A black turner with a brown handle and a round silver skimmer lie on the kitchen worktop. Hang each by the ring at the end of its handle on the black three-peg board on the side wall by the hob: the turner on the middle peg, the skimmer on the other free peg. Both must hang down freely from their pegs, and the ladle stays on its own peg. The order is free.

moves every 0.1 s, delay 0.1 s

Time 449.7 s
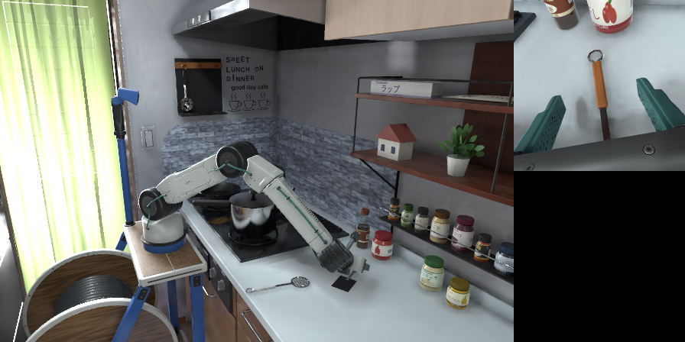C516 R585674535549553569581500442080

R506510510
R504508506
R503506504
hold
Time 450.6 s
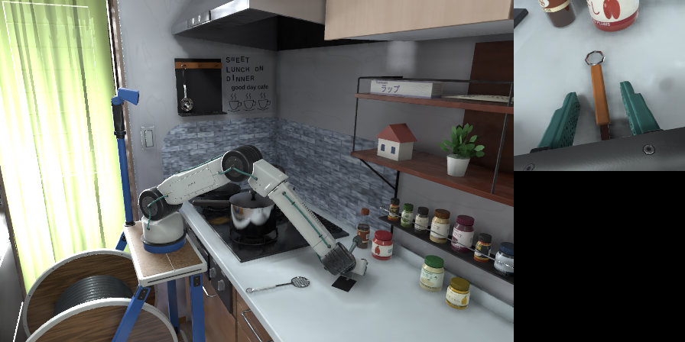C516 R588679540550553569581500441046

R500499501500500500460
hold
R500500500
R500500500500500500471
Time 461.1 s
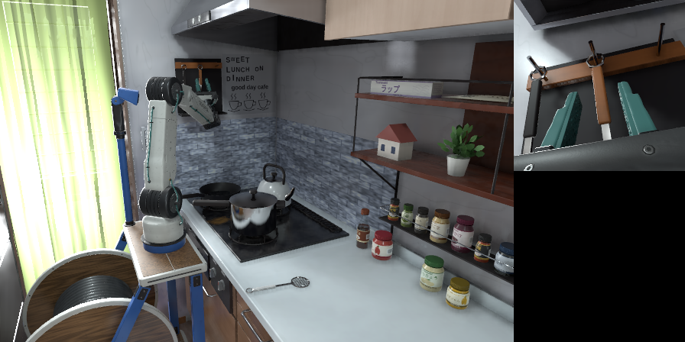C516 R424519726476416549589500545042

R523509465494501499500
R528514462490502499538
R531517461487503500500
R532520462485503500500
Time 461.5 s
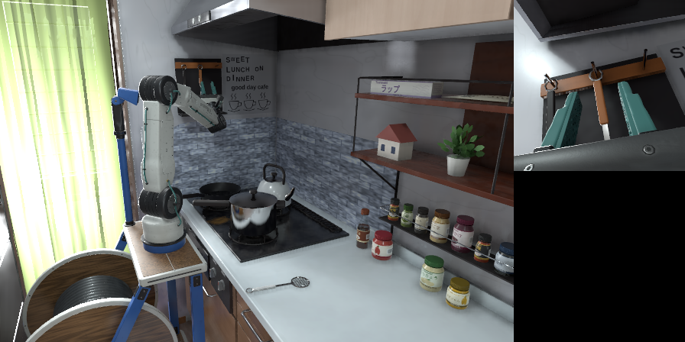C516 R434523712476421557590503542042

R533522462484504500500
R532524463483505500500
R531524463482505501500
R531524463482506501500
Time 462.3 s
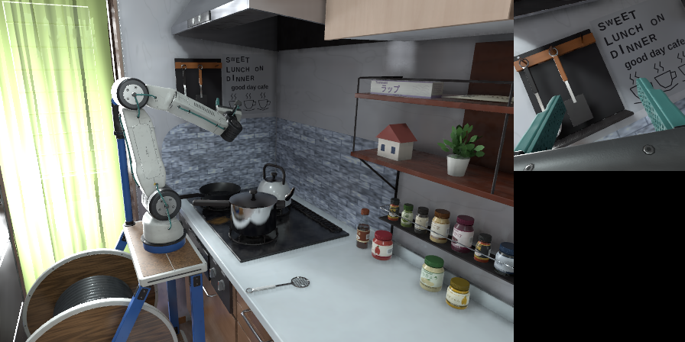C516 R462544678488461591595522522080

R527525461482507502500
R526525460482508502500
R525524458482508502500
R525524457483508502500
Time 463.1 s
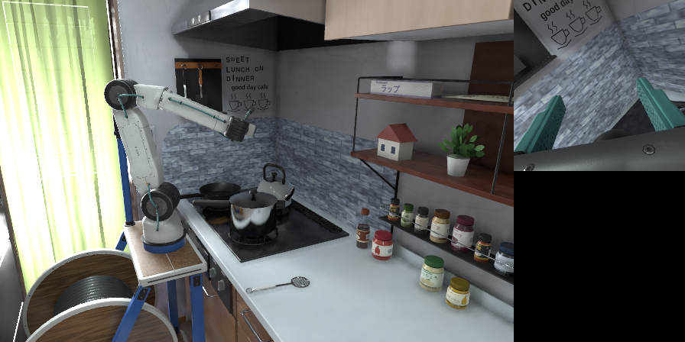C516 R485567640512513598594531484080

R519523450485509502500
R518522449486509502500
R516521449487509502500
R514521448488510502500
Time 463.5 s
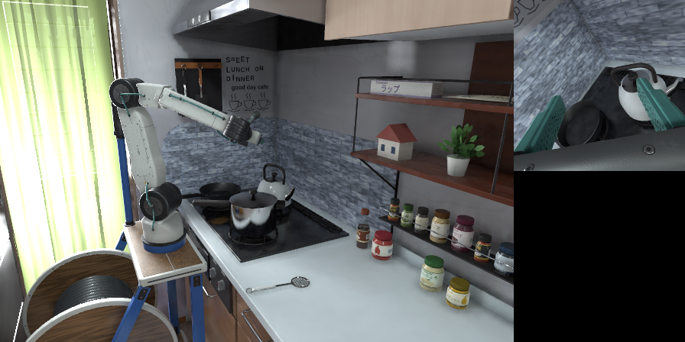C516 R493577617524535590589529465080

R511521447488510502500
R510520447489510502500
R508520447490510501500
R507521446491511500500
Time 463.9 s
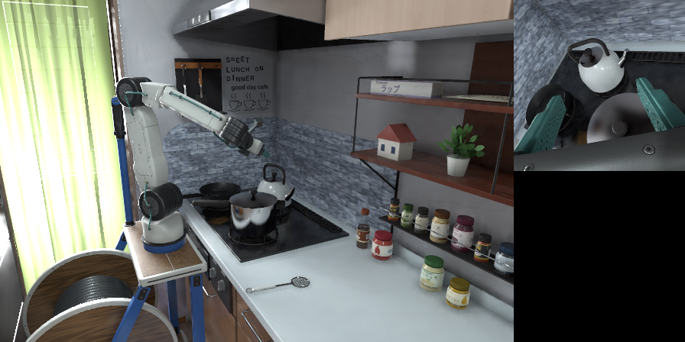C516 R498586594536550578581524447080

R506522447492511500500
R504523448493511500500
R502524449493511499500
R501526449494511499500
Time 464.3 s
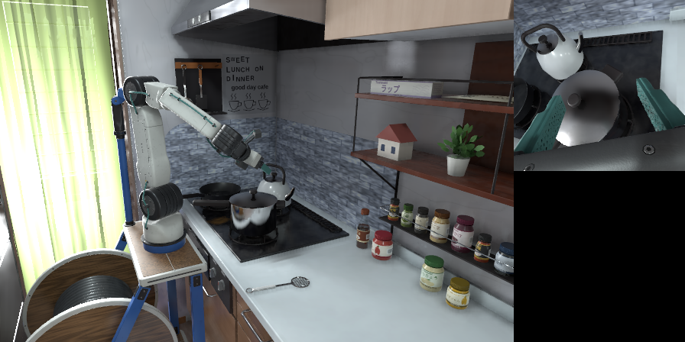C516 R500596570548559565571518431080

R500530452495510499500
R498534454495510499500
R496536457495510499500
R495539459496510499500
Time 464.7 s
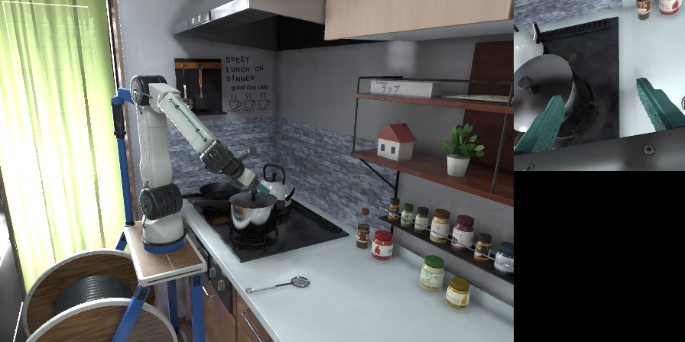C516 R499611546559563550557510419080

R494541461496510499500
R494542463496509499500
R494544465496509500500
R494546466497509500500
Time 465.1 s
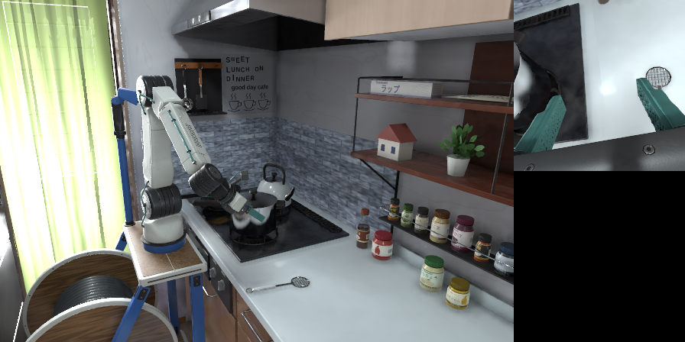C516 R496627531566565539546506412080

R494546468497508500500
R496548469497508500500
R500548472497507500500
R504548476498506501500
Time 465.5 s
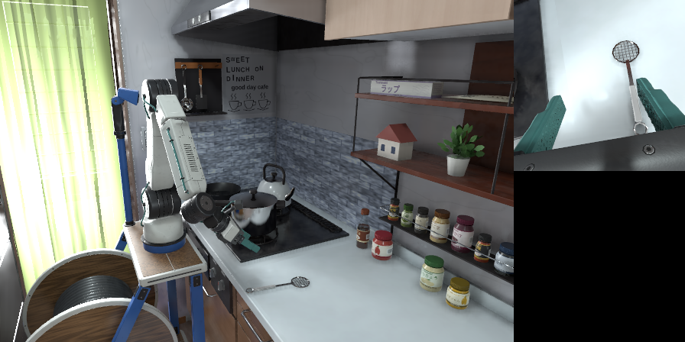C516 R493650515571566526533502406080

R509542483498504501500
R512534490
R511523496
R508513498
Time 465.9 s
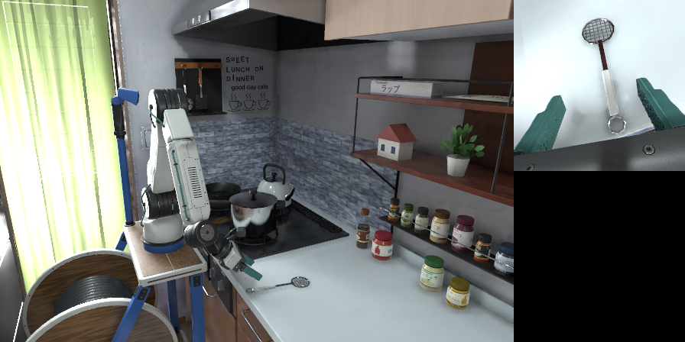C516 R497666508571567522529500404080

R504505499
R501501500
hold
hold
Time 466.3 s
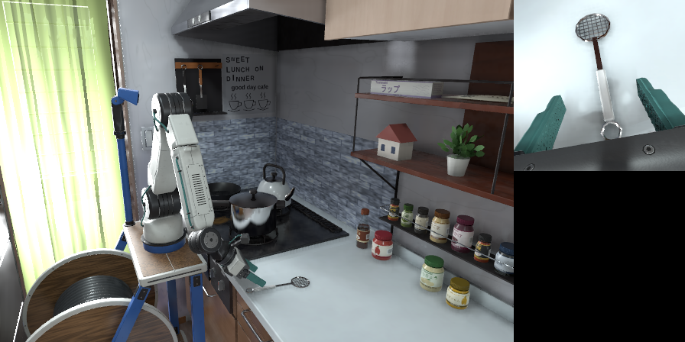C516 R499670508571567522529500404080

R505502501500500502500
R511506503499500504466
R518511505498500507500
R523514506497500509500
R521515505498500508500
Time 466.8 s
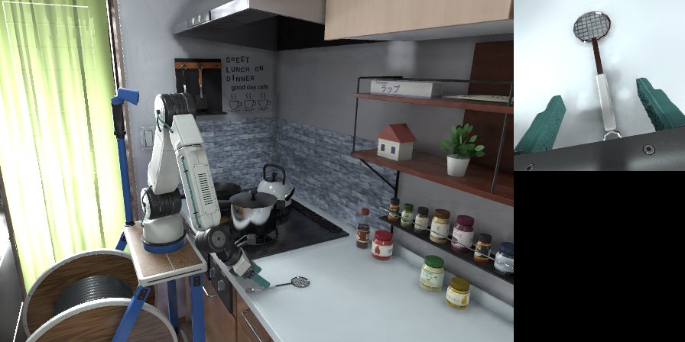C516 R505673509565573520529500404075

R515515504498500505500
R510512502499500502500
R505508502
R502504501
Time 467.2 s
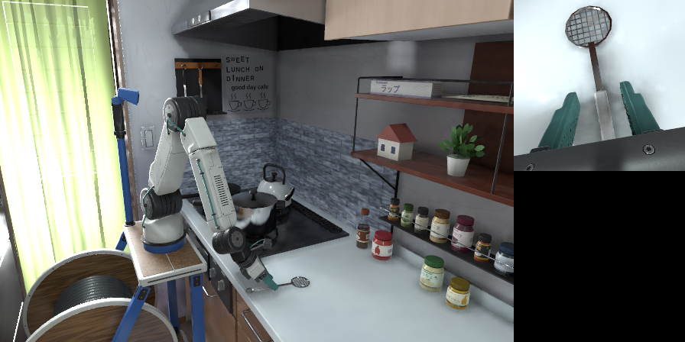C516 R511679511560577519529500404046

hold
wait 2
R499500500500500500460
R500500500500500500460
R500500500500500500460
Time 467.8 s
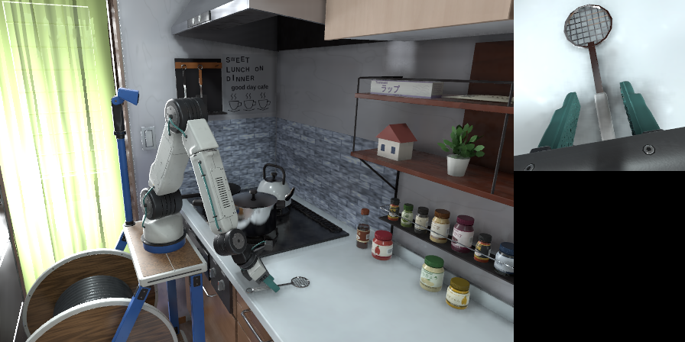C516 R511680511561577519529500404046

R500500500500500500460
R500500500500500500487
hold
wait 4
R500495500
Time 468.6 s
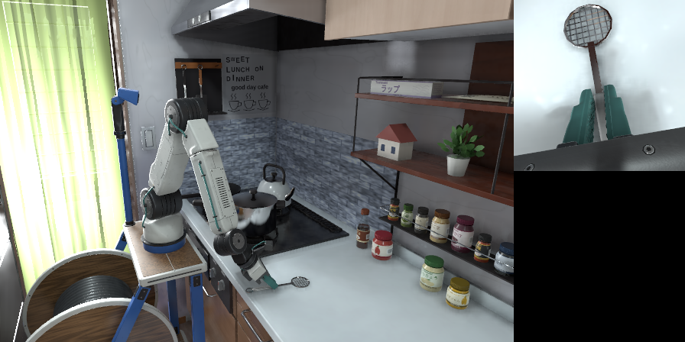C516 R511680511560577519529500404013

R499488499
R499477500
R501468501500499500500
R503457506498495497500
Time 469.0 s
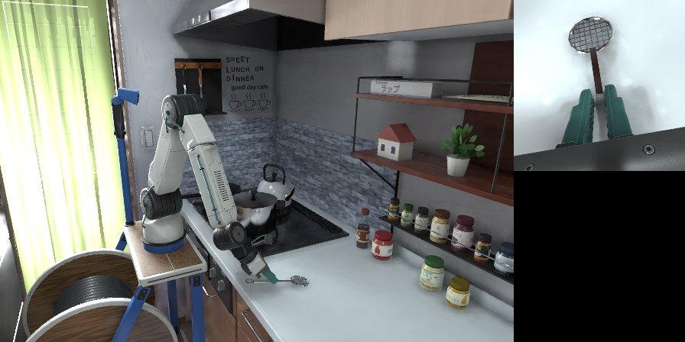C516 R511670511560577519530500405014

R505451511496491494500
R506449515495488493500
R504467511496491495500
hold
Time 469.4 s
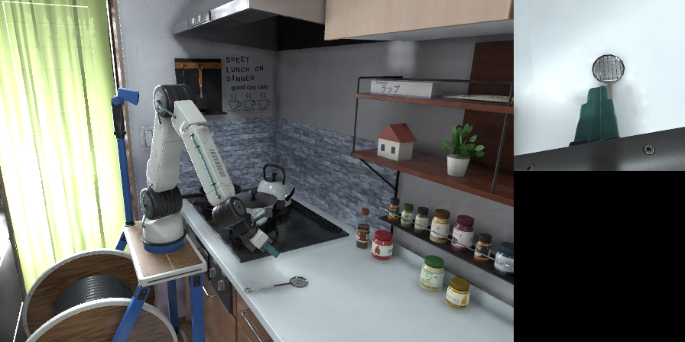C516 R513652516564574523542491410000

hold
R500501500500500500540
R498506498500501501540
R497514497501503502540
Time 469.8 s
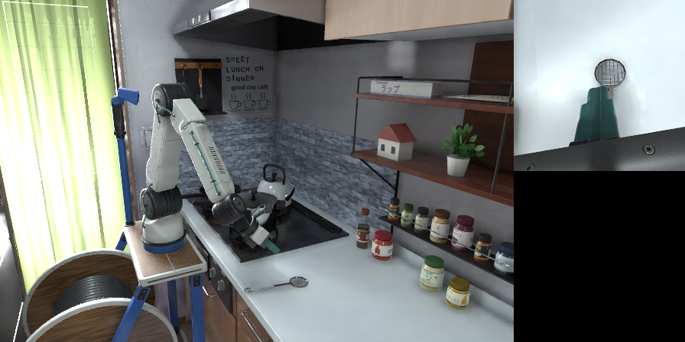C516 R513651516564574523543491410000

R495524494502505503534
R494532493503506503500
R494534493503506503500
R495532493502506504500
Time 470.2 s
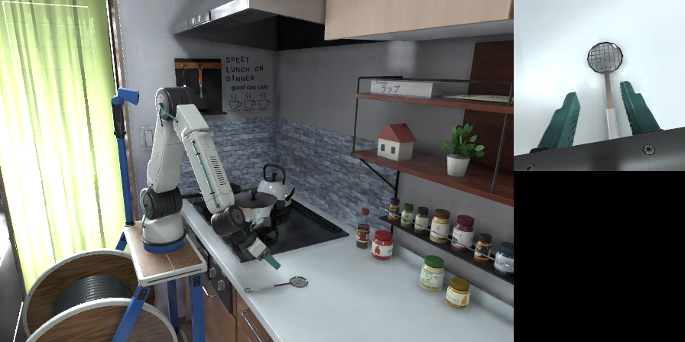C516 R511663514562575521536496407046

R496528495502505504500
R498524496502504503500
R499520497
R501516498
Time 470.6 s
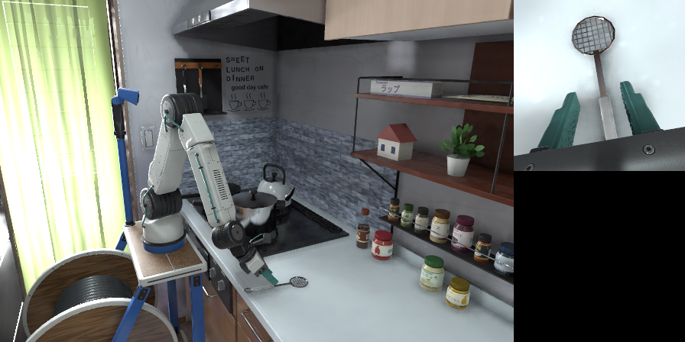C516 R510675511560578519530500405046

R501512500
R502508501
R501504500
R500501500
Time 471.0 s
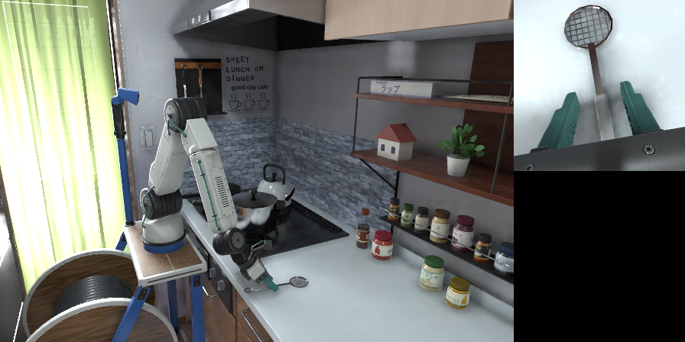C516 R511680511560578519530500405046

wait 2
R500500500500500500460
R500500500500500500460
R500500500500500500460
hold
R500500500500500500460
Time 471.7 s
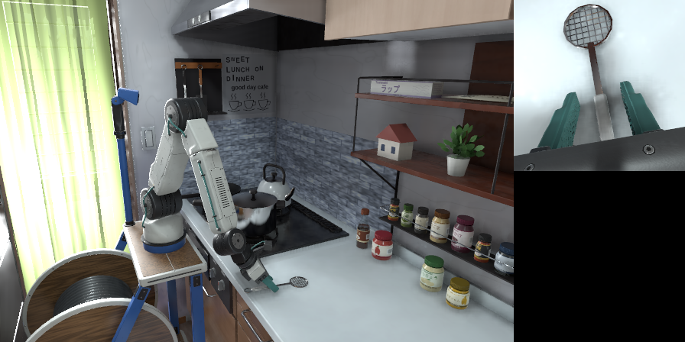C516 R511680511560578519530500405042

hold
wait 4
R500494500
R500488500
R500478500
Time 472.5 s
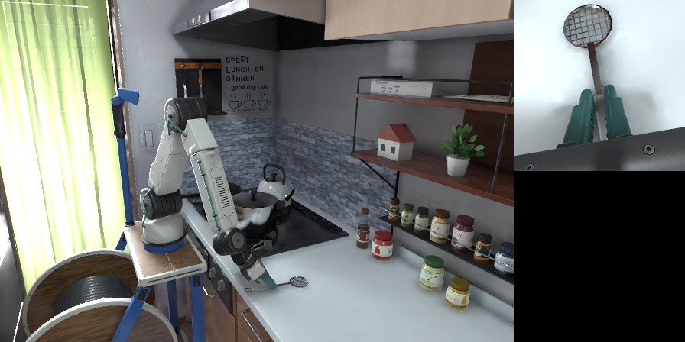C516 R511679511560578519530500405013

R500468501500499499500
R502456506498495497500
R505450511496491494500
R507449515495488492500
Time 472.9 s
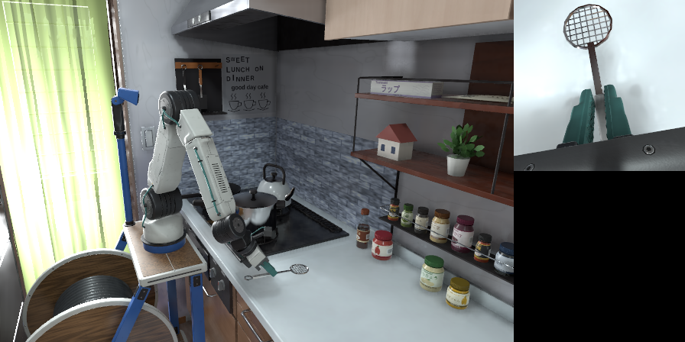C516 R511665512561577520533498406013

R507450518494486491500
R507452520493485491500
R507455521493485492500
R507458521494485492500
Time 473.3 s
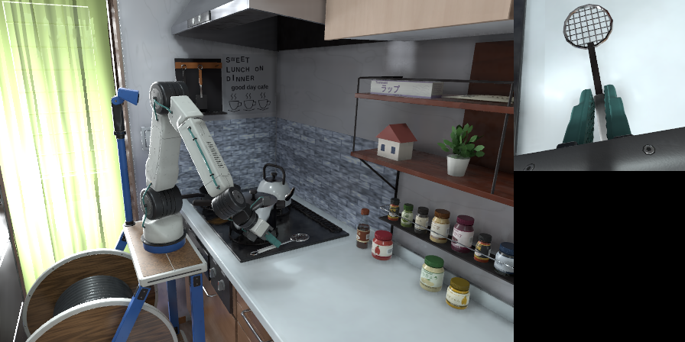C516 R514641521566571526552482417013

R507460521493484491500
R506462522493485491500
R505463523493485492500
R505464524493485492500
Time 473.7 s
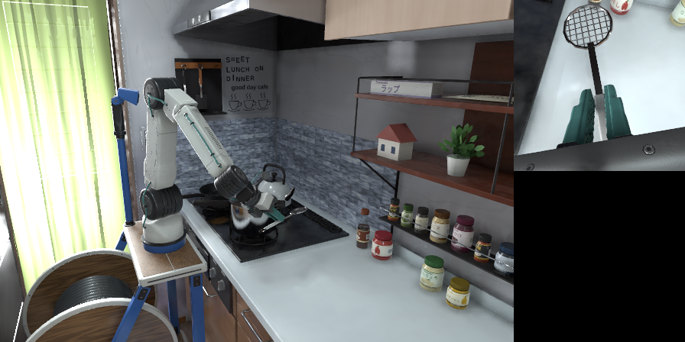C516 R517623531567566534567466433013

R504465524493485492500
R503467526492485492500
R503468527492485492500
R502469527493485493500
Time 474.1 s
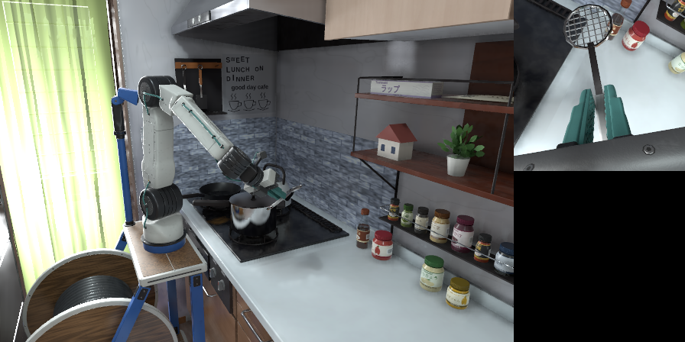C516 R519610540566563541574453453013

R501471528493484493500
R500473530493484492500
R499474531493485492500
R498476532493485492500
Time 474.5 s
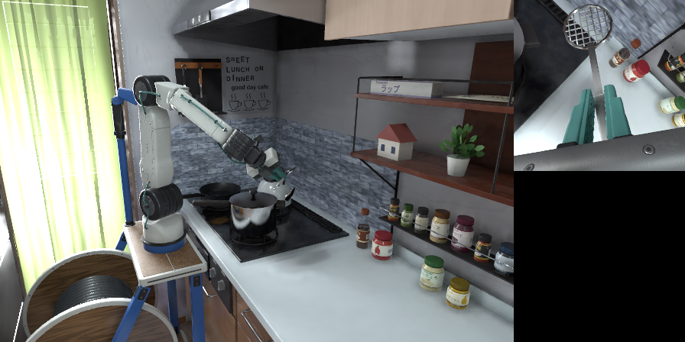C516 R519596555562561550576439480013

R498477533493484492500
R497477533493484492500
R496478533493485492500
R495479534494485492500
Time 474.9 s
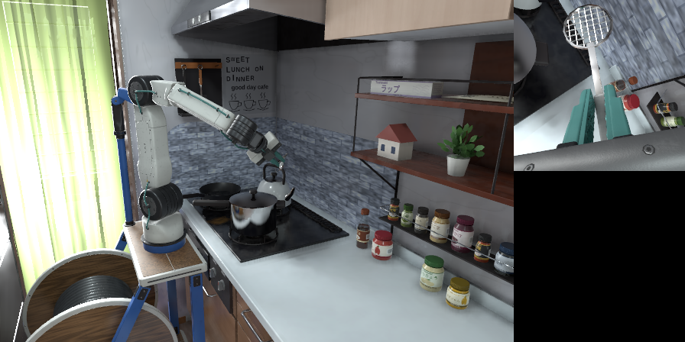C516 R518587568557560556571430503013

R495480535494485492500
R495480535494485492500
R494480535494484492500
R494481535494484491500
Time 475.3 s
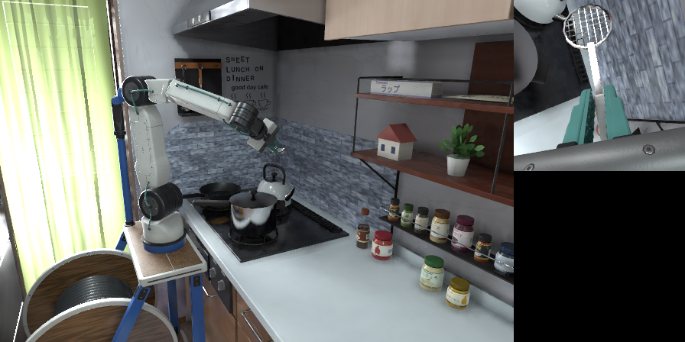C516 R516577585550560563557423528013

R493481535495485491500
R492482535495485491500
R492482535495484491500
R492481535496484491500
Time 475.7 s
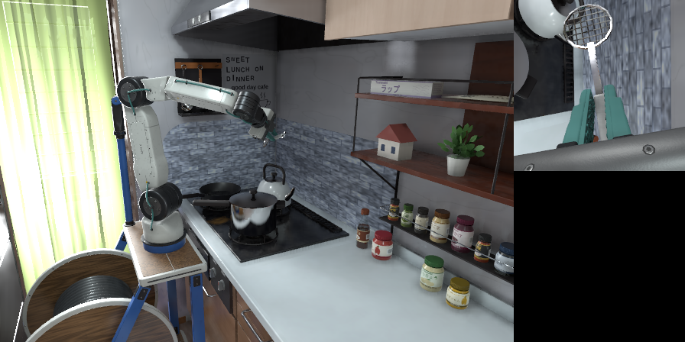C516 R513570599543559568540420545013

R492482535496485490500
R491483535496485490500
R490483536497485490500
R490484535497485490500
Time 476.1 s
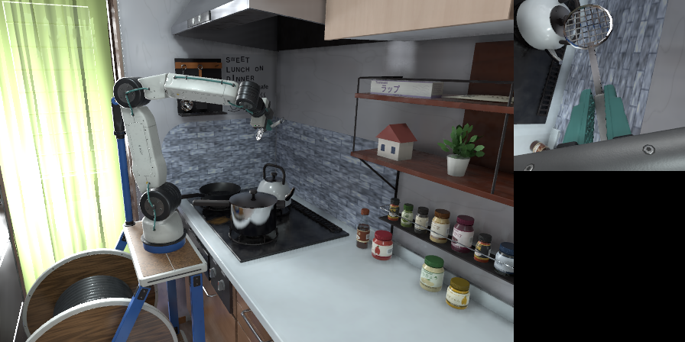C516 R509561615535559573515419557013

R490483535497484490500
R490483535498484490500
R489484535498485490500
R488484535498485489500
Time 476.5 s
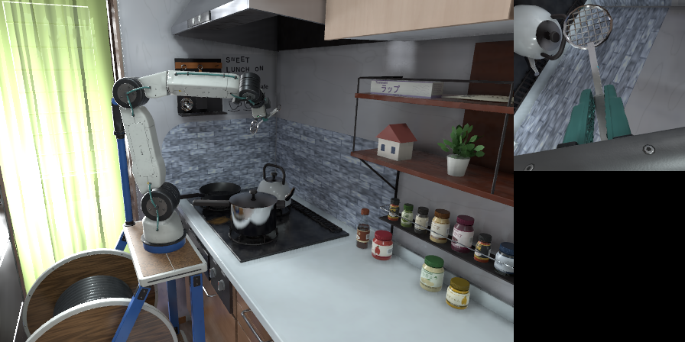C516 R505554630526558578489422562013

R488484535499485489500
R488484535499485490500
R487484535500484490500
R487485534500484489500
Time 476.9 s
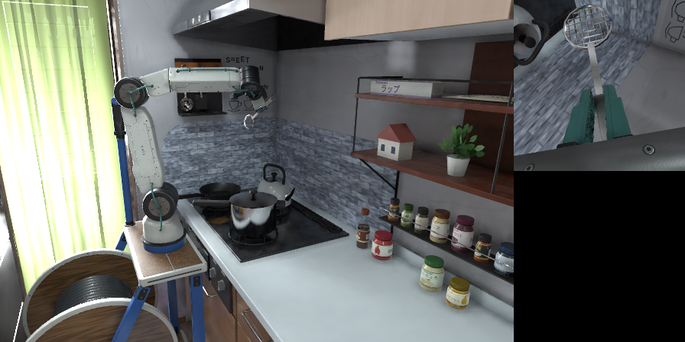C516 R499546648516556581459429557013

R487485534501485489500
R487484535501485489500
R486485534501485489500
R485485534502485489500
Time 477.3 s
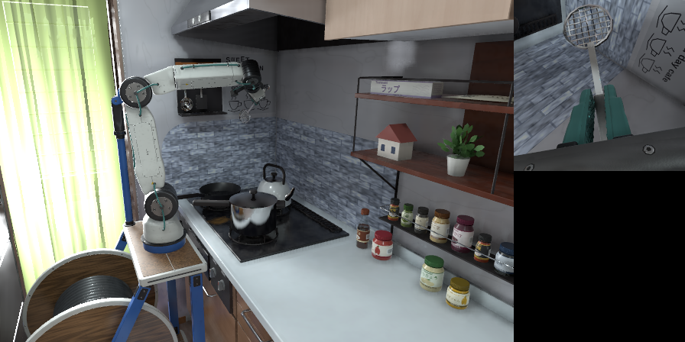C516 R494541662507555584438436546013

R485485534503485489500
R486486534503485489500
R485486533503486489500
R484487533503486489500
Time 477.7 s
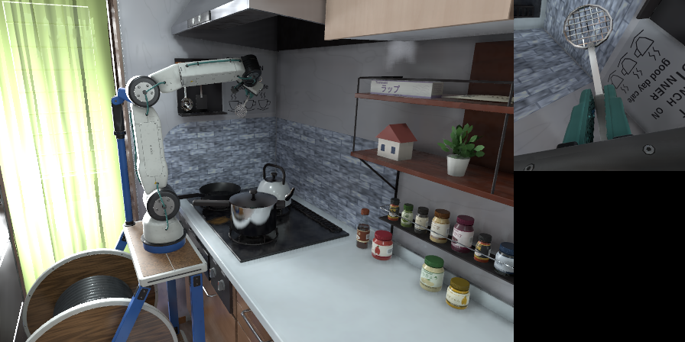C516 R487534677496552585419448528013

R483486533504485489500
R484487533505485490500
R484486533505486490500
R483487533505486489500
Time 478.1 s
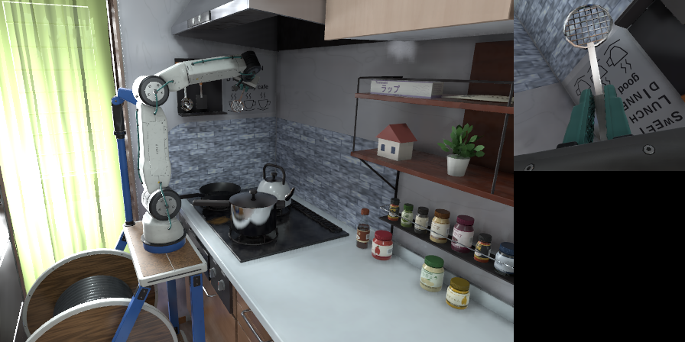C516 R480528692485549586408462506013

R483487532506486489500
R483487532507486490500
R482488531507486490500
R482489530506486490500
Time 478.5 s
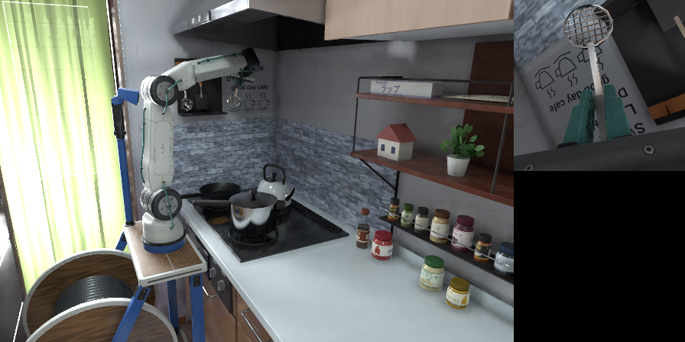C516 R471522708473544585404480480013

R483489529506486491500
R486491525506488492500
R488493520506491493500
R491494513504494495500
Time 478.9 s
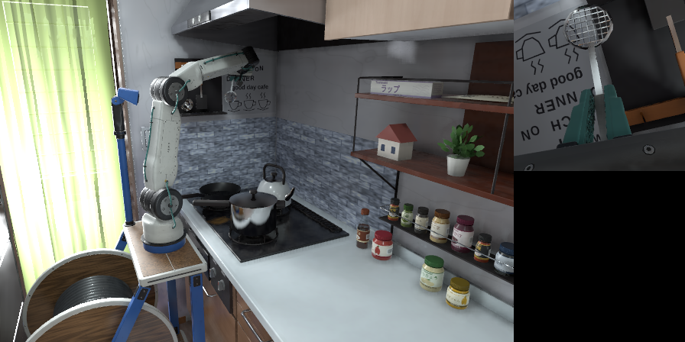C516 R465518719463542583408494462013

R495497508502496498500
R497498503501498499500
hold
hold
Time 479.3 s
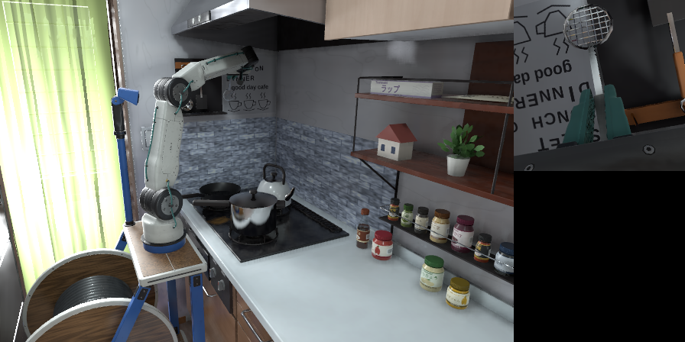C516 R462517724460541582410500456013

hold
R497502500499500499500
R492504501496500498500
R484508504491500496500
